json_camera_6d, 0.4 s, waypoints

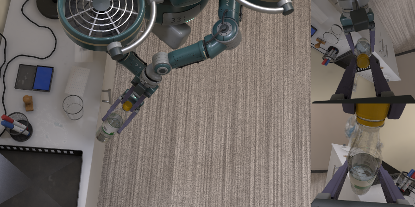R -157 76 1743, -59 74 -33, -77 -63 -4, 59. L -94 4 1669, -49 57 66, 75 66 0, 30. Camera 1844, 6 -35 -94
{"right": {"position": [-0.157, 0.076, 1.743], "rotation": [0.238, -0.229, -0.944, -0.774, -0.631, -0.042], "gripper": 0.059}, "left": {"position": [-0.094, 0.004, 1.669], "rotation": [0.435, -0.491, 0.755, 0.752, 0.659, -0.005], "gripper": 0.030}}

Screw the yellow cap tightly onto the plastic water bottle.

{"right": {"position": [-0.156, 0.075, 1.743], "rotation": [0.244, -0.233, -0.941, -0.782, -0.621, -0.048], "gripper": 0.056}, "left": {"position": [-0.094, 0.004, 1.668], "rotation": [0.443, -0.484, 0.754, 0.749, 0.662, -0.015], "gripper": 0.050}}
